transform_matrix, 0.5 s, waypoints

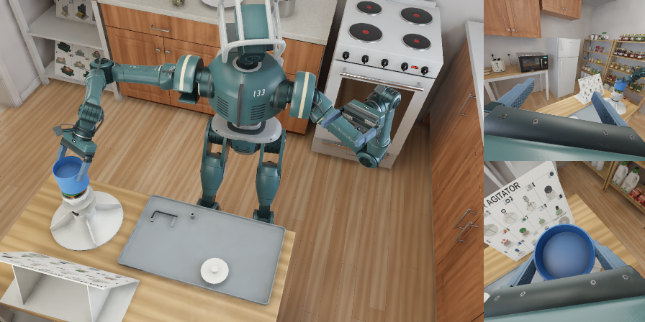R 478 -508 313, 57 -29 -77, -44 -90 1, 98. L 375 329 578, 78 -62 -7, -62 -76 -17, 110. Base. Camera 1240 172 1394, -65 -9 -76, -18 98 4
right matrix: 0.693 -0.438 0.572 0.478 -0.332 -0.899 -0.285 -0.508 0.639 0.008 -0.769 0.313; gripper: 0.098
left matrix: -0.052 -0.623 0.781 0.375 -0.176 -0.764 -0.621 0.329 0.983 -0.169 -0.070 0.578; gripper: 0.110
base: 0.000 0.000 0.000

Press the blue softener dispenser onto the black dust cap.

right matrix: 0.693 -0.438 0.573 0.477 -0.330 -0.899 -0.288 -0.523 0.641 0.010 -0.768 0.278; gripper: 0.089
left matrix: -0.052 -0.623 0.781 0.376 -0.176 -0.764 -0.621 0.329 0.983 -0.169 -0.070 0.578
